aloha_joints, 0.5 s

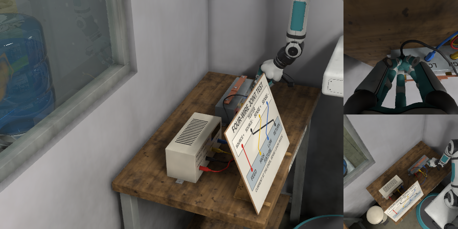R joints 41 56 120 -45 -33 -26, 495 -250 60, 58 0 -81, 69 52 50, 0, tips 0 -9 148, 17 1 150, 6 5 145, -4 5 150, -8 -4 151. Torso joints 835. Base. Camera -12 1611 1069, 38 -77 -51, -91 -42 -5
[0.716, 0.984, 2.089, -0.792, -0.575, -0.455, 0.00, 0.000, -0.009, 0.148, 0.017, 0.001, 0.150, 0.006, 0.005, 0.145, -0.004, 0.005, 0.150, -0.008, -0.004, 0.151, 0.835, 0.000, 0.000, 0.000]

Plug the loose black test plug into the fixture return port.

[0.717, 0.983, 2.090, -0.795, -0.574, -0.454, 0.17, 0.000, -0.024, 0.147, 0.023, -0.006, 0.147, 0.013, 0.018, 0.147, -0.012, 0.017, 0.147, -0.021, -0.007, 0.148, 0.835, 0.000, 0.000, 0.000]
